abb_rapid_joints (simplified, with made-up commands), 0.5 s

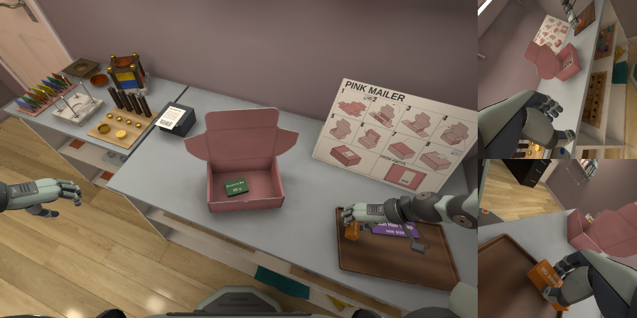R joints 125 49 -18 107 -24 -24 -114, 352 -344 53, -1 0 -100, 32 95 0, 25, tips 13 20 104, 17 58 105, 4 57 105, -11 57 102. L joints 166 34 -55 122 -36 -29 -98, 336 402 224, 9 4 -100, -62 79 -2, 35, tips 13 -16 105, 18 -63 105, 4 -63 105, -11 -63 102. Torso joints 767. Base. Head 0 54. Camera 126 0 711, 58 0 -81, 0 -100 0
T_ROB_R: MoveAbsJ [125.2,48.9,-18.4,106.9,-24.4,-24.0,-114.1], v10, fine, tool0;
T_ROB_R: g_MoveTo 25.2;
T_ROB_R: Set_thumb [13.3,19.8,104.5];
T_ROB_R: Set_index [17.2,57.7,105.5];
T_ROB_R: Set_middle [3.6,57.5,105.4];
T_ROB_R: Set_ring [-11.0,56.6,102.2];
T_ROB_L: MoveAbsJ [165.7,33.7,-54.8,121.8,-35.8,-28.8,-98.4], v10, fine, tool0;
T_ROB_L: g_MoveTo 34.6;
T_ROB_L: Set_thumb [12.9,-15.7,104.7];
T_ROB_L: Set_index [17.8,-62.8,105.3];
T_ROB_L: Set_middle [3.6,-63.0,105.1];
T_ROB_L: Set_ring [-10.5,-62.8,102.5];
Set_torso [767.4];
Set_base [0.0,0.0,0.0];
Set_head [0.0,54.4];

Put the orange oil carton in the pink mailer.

T_ROB_R: MoveAbsJ [134.8,46.1,-24.2,111.1,-24.1,-26.4,-112.1], v80, fine, tool0;
T_ROB_R: g_MoveTo 10.7;
T_ROB_R: Set_thumb [13.4,29.6,102.8];
T_ROB_R: Set_index [17.2,52.6,104.4];
T_ROB_R: Set_middle [3.7,55.2,104.9];
T_ROB_R: Set_ring [-10.7,55.5,102.4];
T_ROB_L: MoveAbsJ [165.6,33.7,-54.7,121.8,-35.8,-28.7,-98.4], v10, fine, tool0;
T_ROB_L: g_MoveTo 34.0;
T_ROB_L: Set_thumb [12.8,-15.5,104.4];
T_ROB_L: Set_index [17.8,-62.8,105.4];
T_ROB_L: Set_middle [3.6,-63.1,105.1];
T_ROB_L: Set_ring [-10.5,-62.2,102.3];
Set_base [0.1,0.1,0.0];
